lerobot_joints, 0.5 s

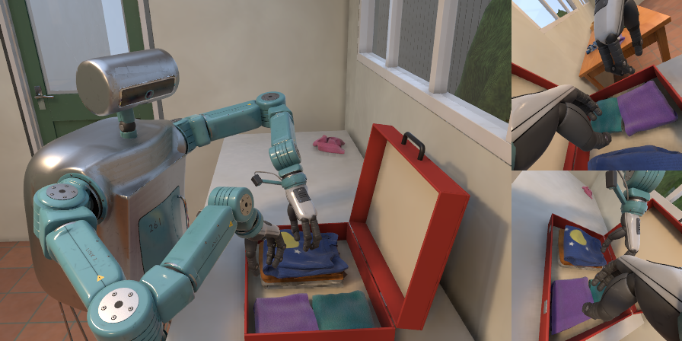R joints 82 38 -69 122 74 -72 15, 422 -50 189, 0 -4 -100, 41 91 -3, 36, tips 15 22 124, 21 72 125, 4 72 125. L joints 112 44 -107 119 71 -46 38, 481 87 178, 1 -2 -100, -69 72 -2, 36, tips 15 -21 124, 21 -72 125, 4 -72 125. Torso joints 262. Base. Camera 676 -807 749, -30 87 -38, 95 31 -5
{"right_j1.pos": 82.5, "right_j2.pos": 38.0, "right_j3.pos": -69.1, "right_j4.pos": 122.5, "right_j5.pos": 74.3, "right_j6.pos": -71.9, "right_j7.pos": 15.1, "right_grip.pos": 37, "right_thumb_x.pos": 14.5, "right_thumb_y.pos": 21.8, "right_thumb_z.pos": 124.2, "right_index_x.pos": 21.2, "right_index_y.pos": 72.4, "right_index_z.pos": 125.3, "right_middle_x.pos": 3.9, "right_middle_y.pos": 72.3, "right_middle_z.pos": 125.1, "left_j1.pos": 111.9, "left_j2.pos": 43.9, "left_j3.pos": -106.6, "left_j4.pos": 118.8, "left_j5.pos": 71.4, "left_j6.pos": -46.2, "left_j7.pos": 38.2, "left_grip.pos": 37, "left_thumb_x.pos": 14.8, "left_thumb_y.pos": -21.3, "left_thumb_z.pos": 123.9, "left_index_x.pos": 21.1, "left_index_y.pos": -72.1, "left_index_z.pos": 125.3, "left_middle_x.pos": 3.8, "left_middle_y.pos": -72.1, "left_middle_z.pos": 125.5, "t1.pos": 261.6, "forward.pos": 0.0, "left.pos": 0.0, "turn_left.pos": 0.0}

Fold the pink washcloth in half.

{"right_j1.pos": 84.2, "right_j2.pos": 44.4, "right_j3.pos": -65.8, "right_j4.pos": 126.2, "right_j5.pos": 69.6, "right_j6.pos": -76.7, "right_j7.pos": 31.8, "right_grip.pos": 41, "right_thumb_x.pos": 15.6, "right_thumb_y.pos": 20.1, "right_thumb_z.pos": 124.3, "right_index_x.pos": 21.2, "right_index_y.pos": 73.7, "right_index_z.pos": 125.3, "right_middle_x.pos": 3.9, "right_middle_y.pos": 73.7, "right_middle_z.pos": 125.1, "left_j1.pos": 116.3, "left_j2.pos": 48.9, "left_j3.pos": -104.7, "left_j4.pos": 123.0, "left_j5.pos": 70.4, "left_j6.pos": -55.1, "left_j7.pos": 49.6, "left_grip.pos": 39, "left_thumb_x.pos": 14.9, "left_thumb_y.pos": -20.8, "left_thumb_z.pos": 124.0, "left_index_x.pos": 21.1, "left_index_y.pos": -73.8, "left_index_z.pos": 125.3, "left_middle_x.pos": 3.8, "left_middle_y.pos": -73.4, "left_middle_z.pos": 125.5, "t1.pos": 261.3, "forward.pos": 0.0, "left.pos": 0.0, "turn_left.pos": 0.0}
